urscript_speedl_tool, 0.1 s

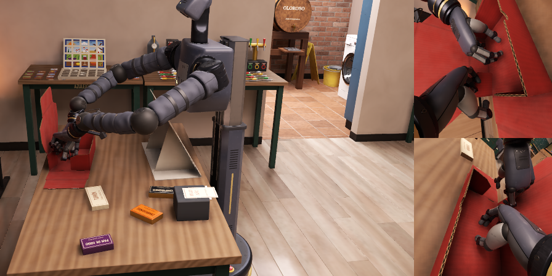R -538 773 1801, 0 100 -1, -13 -1 -99, 29, tips 16 25 124, 23 67 125, 6 71 125, -10 41 64, -21 40 57. L -564 737 1672, -42 86 -28, 55 0 -84, 30, tips 16 -16 107, 16 -78 107, 6 -44 75, -10 -40 66, -21 -39 60. Base. Camera 790, 2 35 94, 100 -5 0

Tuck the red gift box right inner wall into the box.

speedl(in_tool([0.000, 0.000, 0.000, 0.00, 0.00, 0.00]), a=5) # right
rq_move(168) # right
set_thumb([0.000, 0.000, 0.000]) # right
set_index([0.000, 0.000, 0.000]) # right
set_middle([0.000, 0.000, 0.000]) # right
set_ring([0.000, 0.000, 0.000]) # right
set_little([0.000, 0.000, 0.000]) # right
speedl(in_tool([-0.002, -0.009, 0.013, 0.00, 0.00, 0.00]), a=5) # left
rq_move(175) # left
set_thumb([0.000, 0.000, 0.000]) # left
set_index([0.000, 0.000, 0.000]) # left
set_middle([0.000, 0.000, 0.000]) # left
set_ring([0.000, 0.000, 0.000]) # left
set_little([0.000, 0.000, 0.000]) # left
set_base([0.000, 0.000, 0.00])
